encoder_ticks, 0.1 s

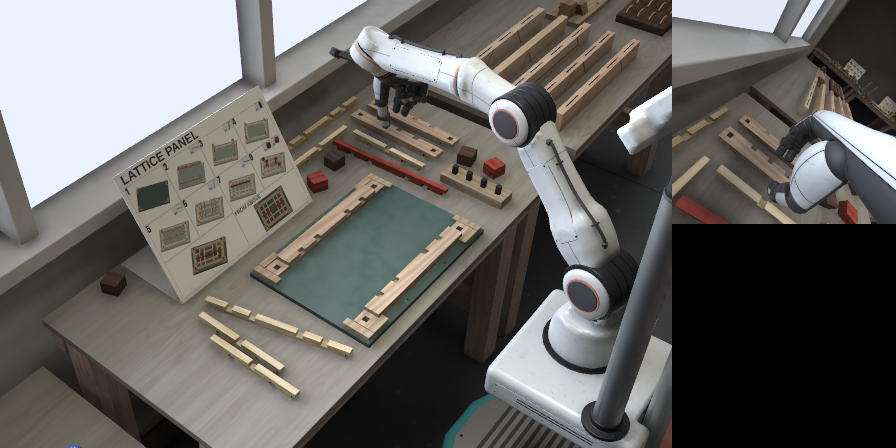R joints 10 37 65 -63 86 61, 733 -253 79, 0 -1 -100, 6 -100 1, 46, tips 22 33 177, 34 100 178, 9 101 178, -14 57 94, -30 56 84. Torso joints 324. Base. Camera -272 1230 1318, 47 -58 -67, -78 -62 0
2167,2465,2784,1327,3026,2744,46,22,33,177,34,100,178,9,101,178,-14,57,94,-30,56,84,324,0,0,2048

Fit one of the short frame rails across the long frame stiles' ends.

2182,2517,2726,1312,3066,2759,46,22,33,177,34,100,178,9,101,178,-14,57,94,-30,56,84,324,0,0,2048
